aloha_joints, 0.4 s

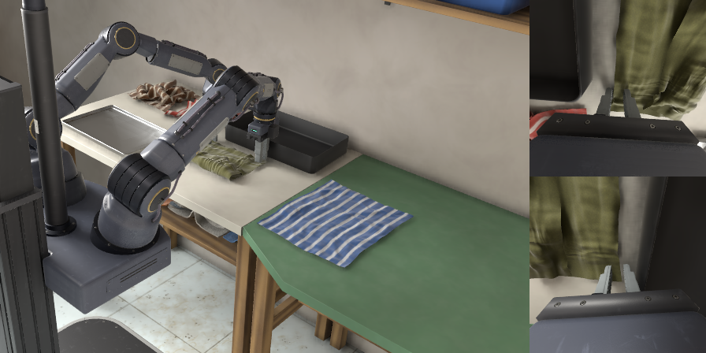R joints -8 64 9 52 -29 73 -76, 630 -100 15, -3 -1 -100, 99 16 -3, 21. L joints -9 61 7 59 -27 69 -61, 610 90 16, -3 0 -100, -100 -7 3, 20. Torso joints 417. Base. Camera -753 -1172 919, 70 53 -49, 63 -77 7
[-0.160, 1.065, 0.122, 1.021, -0.468, 1.212, -1.066, 0.18, -0.133, 1.121, 0.156, 0.901, -0.510, 1.275, -1.329, 0.19, 0.417, 0.000, 0.000, 0.000]

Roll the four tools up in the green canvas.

[-0.158, 1.069, 0.121, 1.024, -0.469, 1.205, -1.065, 0.18, -0.125, 1.124, 0.159, 0.904, -0.506, 1.268, -1.333, 0.19, 0.417, 0.000, 0.000, 0.000]
